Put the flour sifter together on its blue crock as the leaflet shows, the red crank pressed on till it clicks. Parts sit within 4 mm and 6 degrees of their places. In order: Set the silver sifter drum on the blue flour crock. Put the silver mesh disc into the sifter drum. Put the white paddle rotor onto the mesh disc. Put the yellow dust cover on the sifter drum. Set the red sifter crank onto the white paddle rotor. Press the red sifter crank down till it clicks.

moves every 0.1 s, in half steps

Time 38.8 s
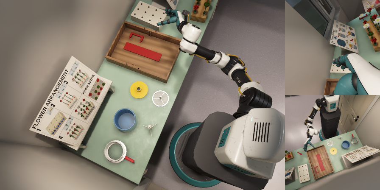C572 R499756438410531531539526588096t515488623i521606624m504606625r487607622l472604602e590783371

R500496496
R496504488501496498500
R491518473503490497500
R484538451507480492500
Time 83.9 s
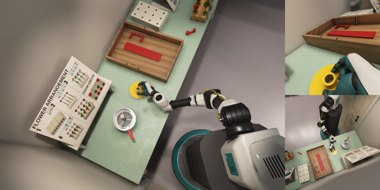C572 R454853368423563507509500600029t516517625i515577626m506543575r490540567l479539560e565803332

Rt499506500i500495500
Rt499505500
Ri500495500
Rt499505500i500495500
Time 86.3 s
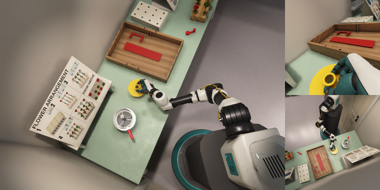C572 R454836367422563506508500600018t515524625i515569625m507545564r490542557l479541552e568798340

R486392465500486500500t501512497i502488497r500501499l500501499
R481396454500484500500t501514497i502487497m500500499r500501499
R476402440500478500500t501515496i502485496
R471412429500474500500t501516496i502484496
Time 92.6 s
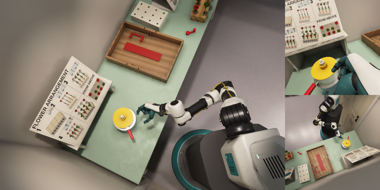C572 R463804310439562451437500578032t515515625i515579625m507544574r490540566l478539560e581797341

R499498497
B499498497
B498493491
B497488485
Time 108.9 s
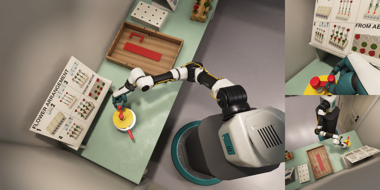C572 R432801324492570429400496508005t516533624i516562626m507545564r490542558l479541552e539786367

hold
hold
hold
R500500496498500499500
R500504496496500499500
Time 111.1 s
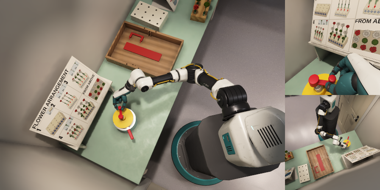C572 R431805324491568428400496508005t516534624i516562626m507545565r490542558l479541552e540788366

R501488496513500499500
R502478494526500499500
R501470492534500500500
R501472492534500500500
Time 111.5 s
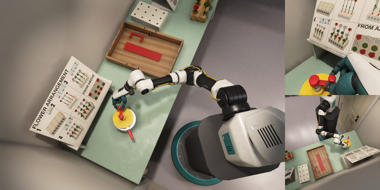C572 R432802324492579439400495507005t516534624i516562626m507545565r490542558l479541552e538789363

R502480494524500498500
hold
hold
hold
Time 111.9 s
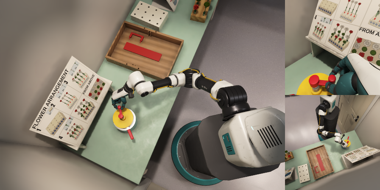C572 R432801324492584446400495507005t516534624i516562626m507545565r490542558l479541552e535790360

hold
R501500498497500501500
R501504498495500502500
R501510498495500502500
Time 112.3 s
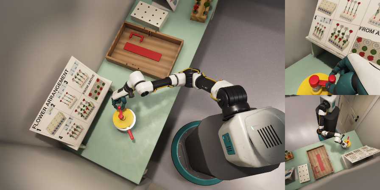C572 R431801324492582444400495507005t516534624i516562626m507545565r490542558l479541552e536790361

R503512499495500502500
R503514499
R503516499
R501512498
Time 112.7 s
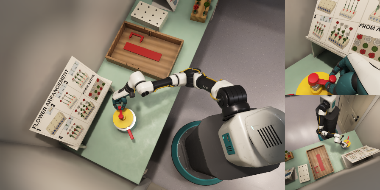C572 R432805324491581442400494507005t516534624i516562626m507545565r490542558l479541552e537791361

R501508496
R501502496
R501500496
hold
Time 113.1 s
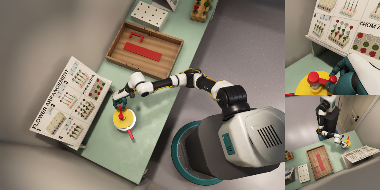C572 R431806324491581442400494507005t516534624i516562626m507545565r490542558l479541552e538791360

hold
hold
R501492498
R501488498
R501488498
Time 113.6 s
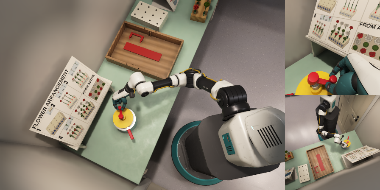C572 R431805324491581442400494507005t516534624i516562626m507545565r490542558l479541552e537791360

hold
hold
hold
R502488494513500501500
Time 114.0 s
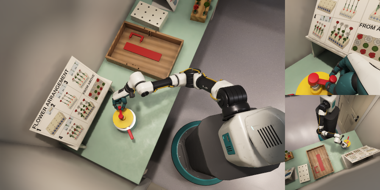C572 R431805324491581443400494507005t516534624i516562626m507545565r490542558l479541552e537791360

R503478493526500499500
R504472491537500499500
R504472491537500499500t499505499i501494498
R503482493523500500500t499506498i501492497
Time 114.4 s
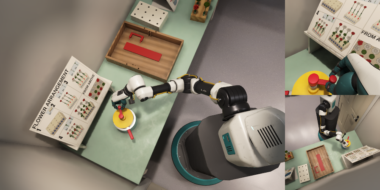C572 R432801324491592461400493506005t515533624i516561625m507545565r490542558l479541552e533794353

R501490496511500500500t500505498i501494498r500501499
Rr500501500
hold
hold
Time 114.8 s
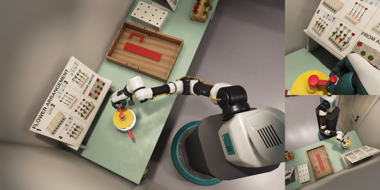C572 R432800324492593463400493506005t515533624i516561625m507545565r490543558l479541552e531795350

R495498496492498493500
R491498496486498486500
R490498498488500487500
hold
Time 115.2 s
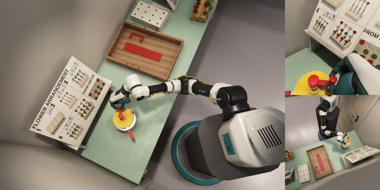C572 R430801323498590457400501506005t515533624i516561625m507545565r490543558l479541552e528793351

hold
hold
hold
hold
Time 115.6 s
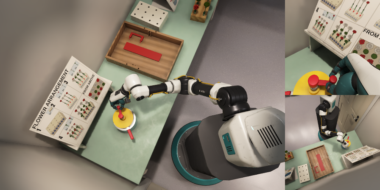C572 R430801323498590457400501506005t515533624i516561625m507545565r490543558l479541552e528793350

R503500499501500503500t502506499i500496499
R504504501500500504500
R504504501
R504502500499500502500
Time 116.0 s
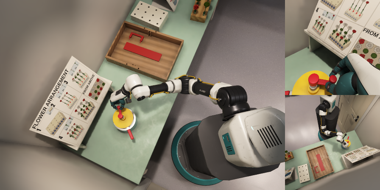C572 R430802324496590457400499506005t516534624i515561625m507545565r490543558l479541552e529793351

hold
hold
R501496498
R503496499499500502500
R508496501498500506500
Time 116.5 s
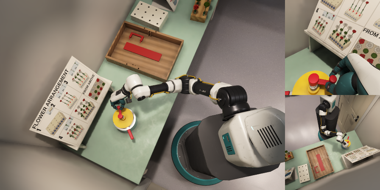C572 R430802324496590457400498506005t516534624i515561625m507545565r490543558l479541552e530793352

R511498500500500506500
hold
R503500497
R501504498
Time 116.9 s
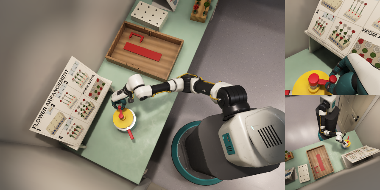C572 R431802324493590457400496506005t516534624i515561625m507545565r490543558l479541552e532793353

R501506498
hold
hold
hold
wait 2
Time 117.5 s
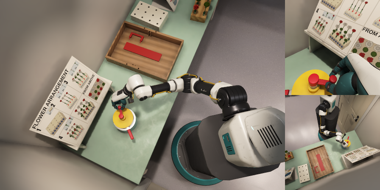C572 R431803324494590457400496506005t516534624i515561625m507545565r490543558l479541552e533794353

R503500499
R503502499
R503506499
R501506498
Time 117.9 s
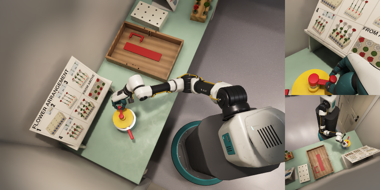C572 R431804324494590457400496506005t516534624i515561625m507545565r490543558l479541552e533794353

R501506498
hold
hold
hold
Rt500504499i501496499
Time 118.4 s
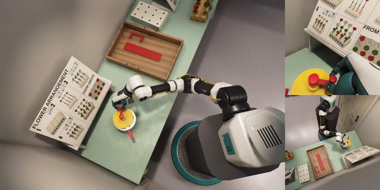C572 R431805324494590457400496506005t516534624i515561625m507545565r490543558l479541552e533794353

Rt500501500i500499500
Rt500499500i500501500
Rt500497500i499503500
Rt500495500i500505500
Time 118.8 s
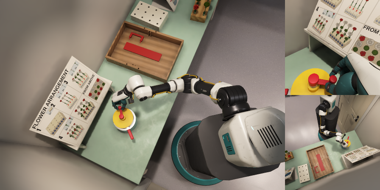C572 R431805324494590457400496506007t516532624i515563625m507545565r490543558l479541552e533794353

Rt500490500i500509500m500500502r500498503l500499503
Ri500507500m500499507r500498504l500499504
R503498497m499499508r500500504l500499503
Rr500500504
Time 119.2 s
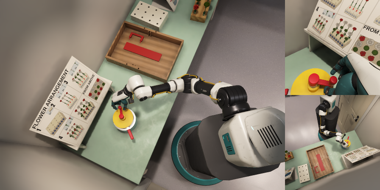C572 R431805324494590457400496506020t516523624i515571625m507544570r490541561l478540556e533794353

R503488499l500500502
R501468498m500500502l500500503
R504446491504498506500r500500502l500500502
R507432477513496511500l500500502
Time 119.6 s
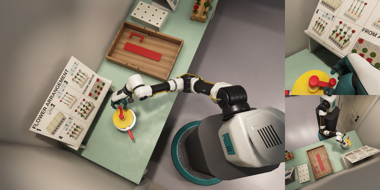C572 R431801324493590457400495506021t516522624i515572625m506544574r490541564l478540558e532793354

R510436463523496519500r500499501
R511452453529494524500r500499501l501500501
R515476450532492527500
R513494454534492528500
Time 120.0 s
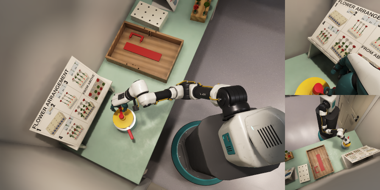C572 R433792317481594473402480500021t516522624i515572625m506544574r490540566l479540559e530799342

R512514464529494524500
R508534479523494519500
R505534491515496512500
R503522499
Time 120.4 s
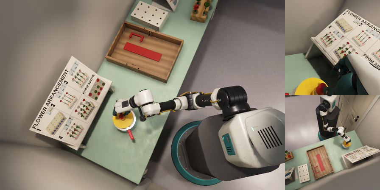C572 R434797313469594487406468492021t516522624i515572625m506544574r491540566l479540559e536805330

hold
hold
hold
Rt500501500
Rt514506500i500508500m500499504r500500501
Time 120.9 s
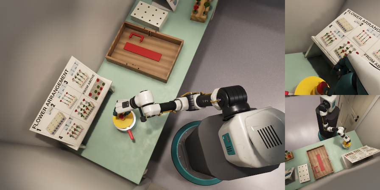C572 R434798313469594487406467491021t516522624i515572625m506544574r491540566l479540559e537806329

Rt539526492i501532497m499509530r499500517l500499506
Rt550546477i504557484m497551551r496527548l496506529
Rt537560461i510559475m498596533r492579547l487539544
Rt503561454i510540476m499595502r493598517l479576524
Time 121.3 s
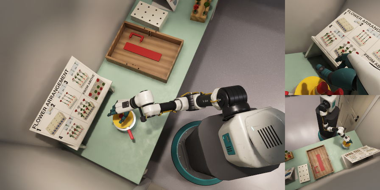C572 R434798313469594487406467491029t568563605i519625613m504589627r487564615l476546589e537806329

Rt490540469r496576488l482575498
Rt489519485i503503497m501519487l493545484
Rt495502500i497489510m500501499r500510491l498513490
Rt496486510i491459526m499463517r501481511l500495504
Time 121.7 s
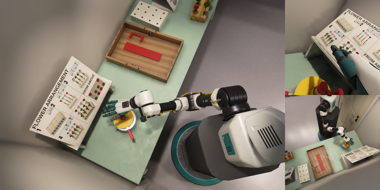C572 R434798313469594487406467491026t559602575i526639602m504646609r483640603l457618589e537806329

Rt489471514i491429526m500415504r504429513l507463515
Rt478459509i495422514m502406469r507404480l517428498
Rt469455498i499448502m503437450r506425454l518430468
Rt476468493i501476497m502478461r504468452l507458458
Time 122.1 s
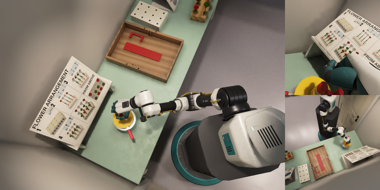C572 R434798313469594487406467491000t537563587i516558627m505547590r489545591l472549590e537806329

Ri500494499r501495477l504489471
Rt494495497i500496499m500499496r500500492l504500493
R501498498t498498499r500500497l501500496
R501508498t498498499i501496499
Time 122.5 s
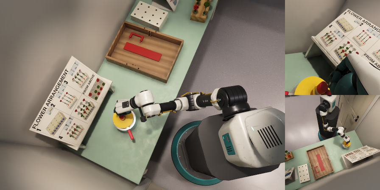C572 R434798313469594487406467491000t523546582i517551625m506543575r490540567l477538562e537806329

R499518497
R501526498
R501526498i500499500
R501524498
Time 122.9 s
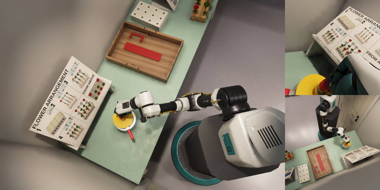C572 R433803313469594487406467491000t521544581i518548625m506543575r490540566l477539560e539807329

R501522496
R501520496
R503524499
R503530499
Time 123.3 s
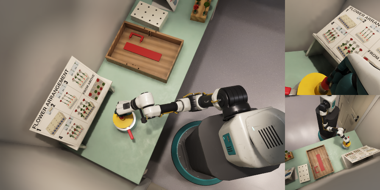C572 R433805313467594487406466492000t521544581i517549625m506543575r490540566l477539560e541807329

R502538501
R500544500
R498548499i500497499
R498552499
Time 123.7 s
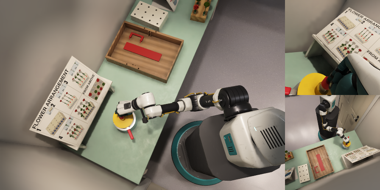C572 R434805313465593487407463492000t521544581i517550625m506543575r490540566l477539560e542807329

R498554499
R498556499502500490500i500496499
hold
R499546504
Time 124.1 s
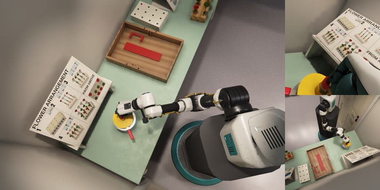C572 R433805313463592487408462491000t521544581i517548625m506543575r490540566l477539560e542808329

R498536506i500497499
R500526506
R500516504
R503510503
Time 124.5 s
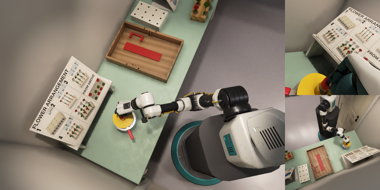C572 R433805313466593487407465491000t521544581i517547624m506543575r490540566l477539560e541807330

R501504503i500499500
R501500503i499500500
R502490501
R503468499i500501500
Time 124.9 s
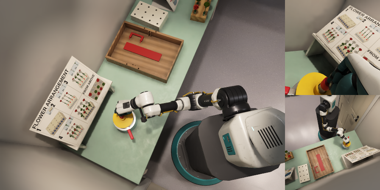C572 R433805314468594487406467491000t521544581i517547624m506543575r490540566l477539560e540807330

R508442497
R529426496
R560428495
R585436496i500502501
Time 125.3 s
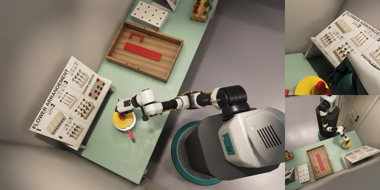C572 R438793314468594488406467491000t521543581i518545624m506543575r490540566l477539560e538805332

R598446496
R589458495
R568470496i499502501
R538482495
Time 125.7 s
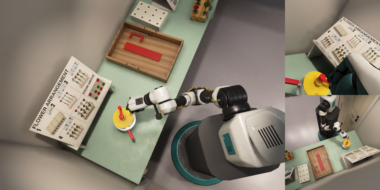C572 R454785314468594488406467492000t521544580i518547624m506543575r490540566l477539560e545806338

hold
Ri500501500
hold
hold
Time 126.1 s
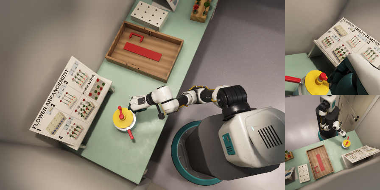C572 R456784313468594487406467491000t521544580i518546624m506543575r490540566l477539560e545806339

Rt500501502i499505502
Rt499500515i498520505m500501511r500499505l501500501
Rt497484537i499538505m499510532r499501524l501497514
Rt495455541i501548501m498538547r498527550l499510539
